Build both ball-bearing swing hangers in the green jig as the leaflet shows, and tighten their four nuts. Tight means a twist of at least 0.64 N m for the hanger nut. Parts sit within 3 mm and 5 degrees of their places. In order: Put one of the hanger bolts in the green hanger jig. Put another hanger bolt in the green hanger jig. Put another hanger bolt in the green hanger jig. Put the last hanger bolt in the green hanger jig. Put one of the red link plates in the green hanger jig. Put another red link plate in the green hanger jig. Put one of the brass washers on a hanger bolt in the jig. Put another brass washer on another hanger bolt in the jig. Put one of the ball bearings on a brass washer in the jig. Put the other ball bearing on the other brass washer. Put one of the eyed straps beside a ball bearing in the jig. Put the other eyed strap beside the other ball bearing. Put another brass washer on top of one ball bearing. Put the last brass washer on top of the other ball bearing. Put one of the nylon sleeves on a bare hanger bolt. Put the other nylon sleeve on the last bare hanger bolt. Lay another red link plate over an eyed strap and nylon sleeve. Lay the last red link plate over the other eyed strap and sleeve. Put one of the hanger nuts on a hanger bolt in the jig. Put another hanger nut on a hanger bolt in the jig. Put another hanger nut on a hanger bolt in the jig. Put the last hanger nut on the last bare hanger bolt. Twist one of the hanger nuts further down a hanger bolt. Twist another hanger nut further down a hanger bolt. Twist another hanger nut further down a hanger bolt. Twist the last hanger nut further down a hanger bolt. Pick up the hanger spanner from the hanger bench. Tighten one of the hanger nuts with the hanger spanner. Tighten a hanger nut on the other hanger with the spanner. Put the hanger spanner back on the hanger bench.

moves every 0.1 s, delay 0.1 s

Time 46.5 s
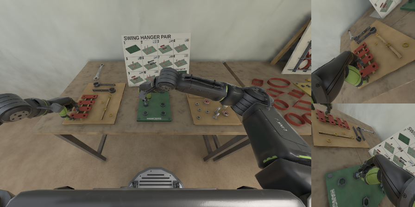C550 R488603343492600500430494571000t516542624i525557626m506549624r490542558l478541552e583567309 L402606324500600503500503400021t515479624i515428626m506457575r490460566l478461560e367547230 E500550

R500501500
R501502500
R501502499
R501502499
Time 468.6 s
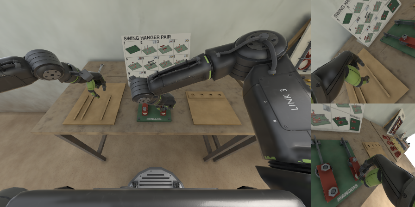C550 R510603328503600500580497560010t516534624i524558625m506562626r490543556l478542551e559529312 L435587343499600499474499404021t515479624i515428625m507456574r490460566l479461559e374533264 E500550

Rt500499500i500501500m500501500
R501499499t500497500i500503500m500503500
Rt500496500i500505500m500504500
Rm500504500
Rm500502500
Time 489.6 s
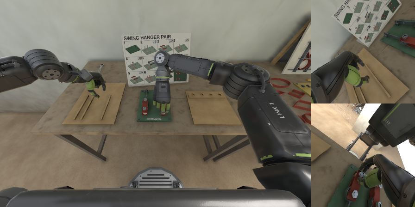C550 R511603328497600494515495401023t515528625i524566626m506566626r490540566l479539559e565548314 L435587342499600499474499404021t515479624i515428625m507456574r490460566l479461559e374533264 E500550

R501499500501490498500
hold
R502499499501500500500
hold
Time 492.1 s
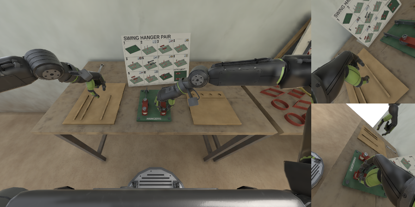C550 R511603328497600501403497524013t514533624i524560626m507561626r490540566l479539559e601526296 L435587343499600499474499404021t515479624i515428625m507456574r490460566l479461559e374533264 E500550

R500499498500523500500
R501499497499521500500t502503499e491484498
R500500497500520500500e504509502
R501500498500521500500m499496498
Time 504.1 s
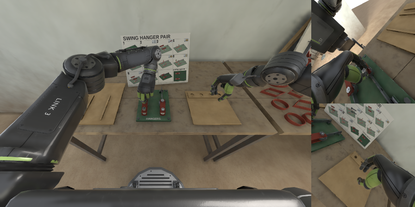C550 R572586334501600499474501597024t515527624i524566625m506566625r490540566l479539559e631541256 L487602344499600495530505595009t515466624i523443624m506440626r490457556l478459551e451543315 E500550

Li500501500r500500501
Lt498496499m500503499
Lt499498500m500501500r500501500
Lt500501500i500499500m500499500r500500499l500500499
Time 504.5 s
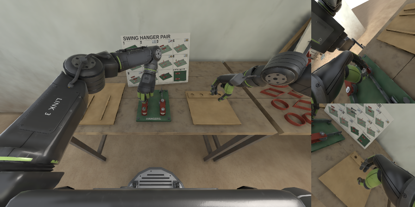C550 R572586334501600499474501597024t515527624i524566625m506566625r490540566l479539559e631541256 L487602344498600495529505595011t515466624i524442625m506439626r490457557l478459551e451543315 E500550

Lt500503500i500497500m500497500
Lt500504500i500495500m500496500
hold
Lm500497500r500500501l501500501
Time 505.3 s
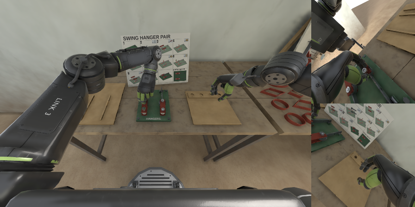C550 R572586334501600499474501597024t515527624i524566625m506566625r490540566l479539559e631541256 L487602344498600496530505595022t515472624i524436625m506434626r490459561l478460554e451543315 E500550

L498499499501482500500r500500502
L498498499500463499500i500499501l501501504e475499500
L497498498500454499500r500500502
L497498498500452500500r500500502l500500502
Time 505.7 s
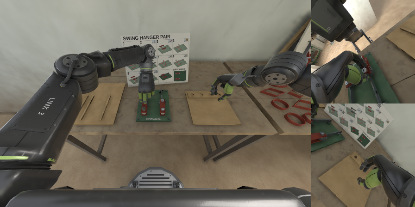C550 R572586334501600499474501597024t515527624i524566625m506566625r490540566l479539559e631541256 L486602344500600496476504597023t515472624i524434626m506434625r490459563l479461559e440543315 E500550

L498499497500452499500r500500502
L499499497500452499500r500500502
L499498497500451499500
L500498497500451499500
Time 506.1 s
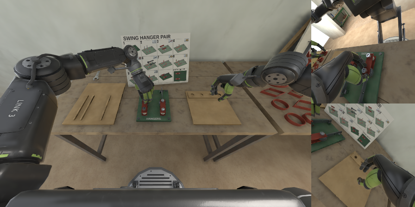C550 R572586334501600499474501597024t515527624i524566625m506566625r490540566l479539559e631541256 L486602344502600497423503564023t515472624i524434626m506434625r490459566l479461560e418542310 E500550

L500498498500452499500e459485479
L500499498501452499500
L500499497501453500500
L500499497501456499500e490463483
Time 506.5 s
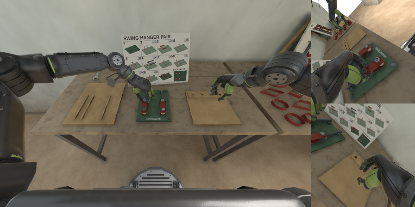C550 R572586334501600499474501597024t515527624i524566625m506566625r490540566l479539559e632541256 L487602344502600500400502496023t515472624i524434626m506434625r490459566l479461560e404534301 E500550

L500499498501467499500
L500499498500481499500
L500499499500488500500
L500499499500490500500
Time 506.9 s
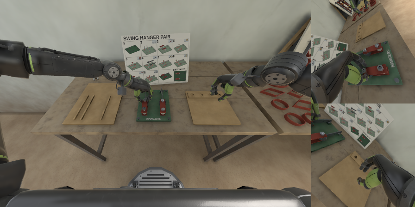C550 R572586334501600499474501597024t515527624i524566625m506566625r490540566l479539559e631541256 L487602344503600502409503460023t515472624i524434626m506434625r490459566l479461560e406521297 E500550

L500499498500490500500
L500499499500491500500
L499499499500491500500
L499499499501490500500
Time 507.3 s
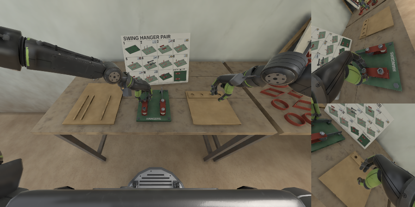C550 R572586334501600499474501597024t515527624i524566625m506566625r490540566l479539559e631541256 L487602344503600502415503447023t515472624i524434626m506434625r490459566l479461560e412512296 E500550

L499499499501490500500e522478496
L499499499500490500500e510490498
L498500499499489500500e505496499
L498500499500488500500e498502500
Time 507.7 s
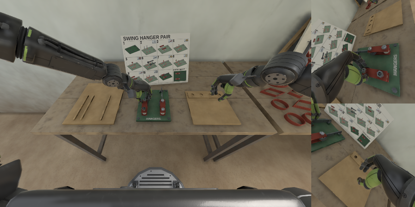C550 R572586334501600499474501597024t515527624i524566625m506566625r490540566l479539559e631541256 L486602343502600502423503436023t515472624i524434626m506434625r490459566l479461560e418505295 E500550

L500499499501488500500
L500498500501488500500
L499499500500488500500
L499499500500488500500
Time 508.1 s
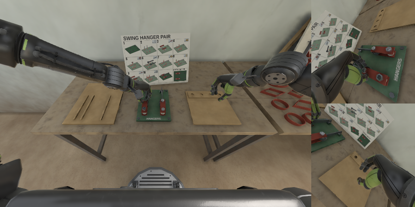C550 R572586334501600499474501597024t515527624i524566625m506566625r490540566l479539559e631541256 L487602343501600503436503423023t515472624i524434626m506434625r490459566l479461560e414510296 E500550

L499499499500487500500
L499500499500486500500
L499500500501475500500
L499499500501461500500e515513515
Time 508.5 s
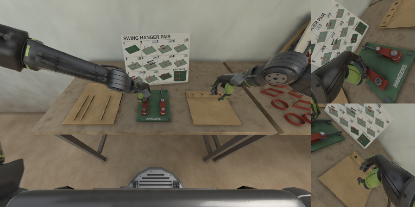C550 R572586334501600499474501597024t515527624i524566625m506566625r490540566l479539559e631541256 L486603344500600504459503409023t515472624i524434626m506434625r490459566l479461560e414514298 E500550

L500499500500453500500
L501499500500451500500
L501499500501452500500
L501499500501452500500e537519518
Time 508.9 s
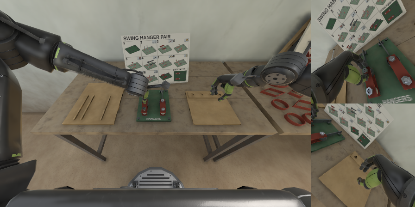C550 R572586334501600499474501597024t515527624i524566625m506566625r490540566l479539559e631541256 L487602344498600504529505404023t515472624i524434626m506434625r490459566l479461560e428517306 E500550

L500499500500452500500e532528518
L498500499499454500500
L499500499499470501500
hold
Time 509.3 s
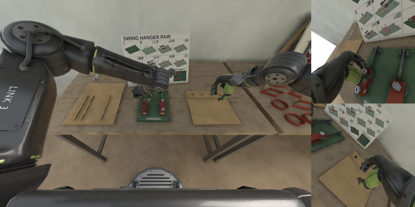C550 R572586334501600499474501597024t515527624i524566625m506566625r490540566l479539559e631541256 L487602344496600503579505439023t515472624i524434626m506434625r490459566l479461560e439526311 E500550

L499499498500498500500
hold
L499499499
hold
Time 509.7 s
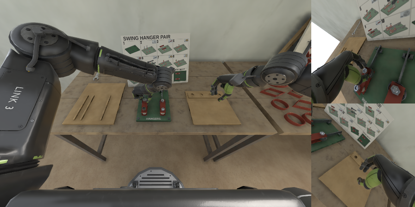C550 R572586334501600499474501597024t515527624i524566625m506566625r490540566l479539559e631541256 L487602344496600503580505440023t515472624i524434626m506434625r490459566l479461560e440526311 E500550

hold
L500500500
hold
hold
hold
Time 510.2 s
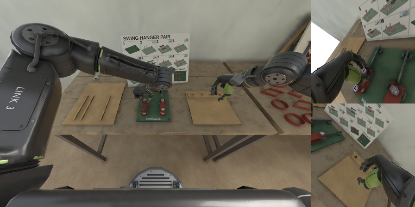C550 R572586334501600499474501597024t515527624i524566625m506566625r490540566l479539559e631541256 L487603344496600502580505440023t515472624i524434626m506434625r490459566l479461560e440526311 E500550

L500499499500505500500
L500499498500511500500
L499499498500516500500
L499499498500519500500
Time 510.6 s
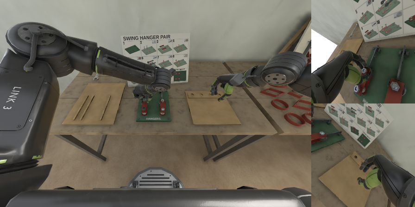C550 R572586334501600499474501597024t515527624i524566625m506566625r490540566l479539559e631541256 L487603344496600503570505429023t515472624i524434626m506434625r490459566l479461560e437525311 E500550

L500499499500522499500
L500498499500524499500e481493494
L500498498500523500500
L500499498500520500500
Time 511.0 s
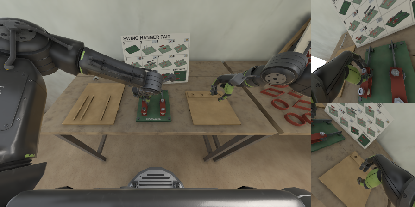C550 R572586334501600499474501597024t515527624i524566625m506566625r490540566l479539559e631541256 L488602344497600504538504408023t515472624i524434626m506434625r490459566l479461560e430523309 E500550

L499499499500514499500
L499499499500510499500t500495500i500506500m500504500
hold
Lt500495500i500506499m500504500
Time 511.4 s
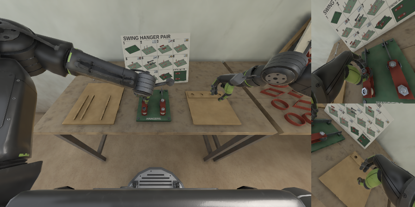C550 R572586334501600499474501597024t515527624i524566625m506566625r490540566l479539559e631541256 L488602344498600504527504404016t515469624i524438626m506436625r490459566l479461560e425523307 E500550

Lt500499500i500502500m501500500
Lt500496499i500502499m500502499r500500499l500500499
Lr500500497l501500497
L499499499500503500500t500497499
L499499499500519500500t500496499i500502500m500503499r500500497
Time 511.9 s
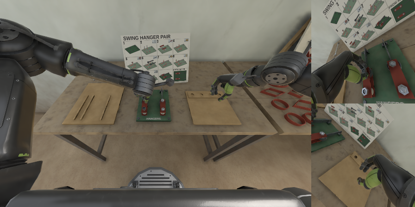C550 R572586334501600499474501597024t515527624i524566625m506566625r490540566l479539559e631541256 L488602344498600503522504402013t515467624i524441625m506436625r490459563l479461557e424523307 E500550

L498499498500536500500t500495499i499503500m500504499r500500497l500500498e467500488
L497499498500543500500l500500498
L497499498500544500500t500495498i499502499m500504499r500500497l500500498e462502483
L498499498500544499500t500494498i500503499r500500497l501499498
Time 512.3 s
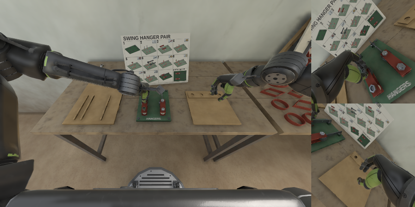C550 R572586334501600499474501597024t515527624i524566625m506566625r490540566l479539559e631541256 L488603343500600503467503406009t516465624i523443625m506438625r490460560l479461555e410524302 E500550

L498499499500543499500t499493498m500504499l501499498e483492486
L498499499500535499500t499494498i500503499r499499498l500499498
L498498500500527499500t499494498i499504499m500505498r499499498l500499498
L498498501500523500500t499493498m500506498e493511500
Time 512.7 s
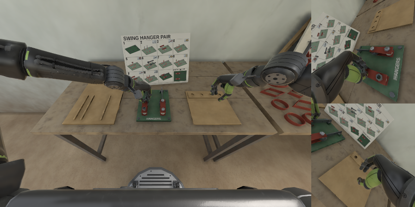C550 R572586334501600499474501597024t515527624i524566625m506566625r490540566l479539559e631541256 L487603343502600502423503436008t516464624i524444625m506438625r490459558l479460553e405521297 E500550

L498498501501523500500t498495498i499503499m500505498r500499498l500499499e485530502
L498499500500527500500t498493498l500499499e482545504
L498499500500530500500e488550506
L498498501500533500500e497550508
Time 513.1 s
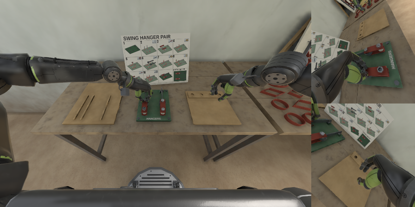C550 R572586334501600499474501597024t515527624i524566625m506566625r490540566l479539559e632541256 L487603343503600501405503470008t516465624i523444625m507439625r490458556l478459551e399537299 E500550

L498498501500538500500
L498499501500543499500
L499499501500544499500
L499498501500545500500
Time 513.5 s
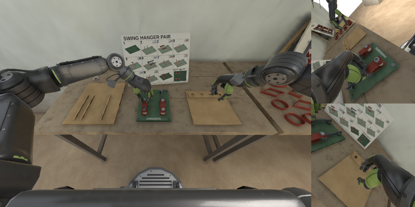C550 R572586334501600499474501597024t515527624i524566625m506566625r490540566l479539559e632541256 L487603344504600499405504529008t516465624i523444625m507439625r490458556l478458551e407551305 E500550

L500498500500546501500e544503521
L500499500500546501500
L500498501500545501500e552497517
L500498501500545501500
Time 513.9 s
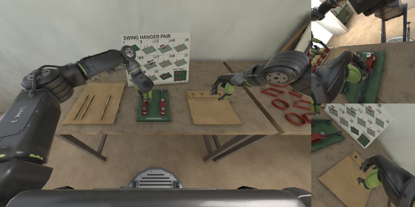C550 R572585334501600499474501597024t515527624i524566625m506566625r490540566l479539559e631541256 L487602344503600496451505587008t516465624i523444625m507438625r490458556l478458551e426552313 E500550

L501499500501545501500e551495509
L501499499500545501500
L501499499500545501500e546482501
L500499499500541501500e539474499
